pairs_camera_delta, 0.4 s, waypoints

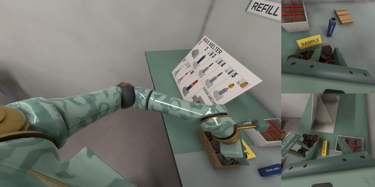R 480 91 346, -28 2 96, 91 -31 28, 62. L 352 211 388, 68 67 31, -38 68 -63, 40. Base. Camera 1363, 0 -69 -73

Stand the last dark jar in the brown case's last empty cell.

R: position x=+0 y=+0 z=+0 rotation rx=-0.1 ry=-0.1 rz=-0.4 | L: position x=+1 y=-3 z=-3 rotation rx=-0.1 ry=+0.1 rz=+0.1 grip=+5 | base forward=+0 left=+0 turn_left=+0.0
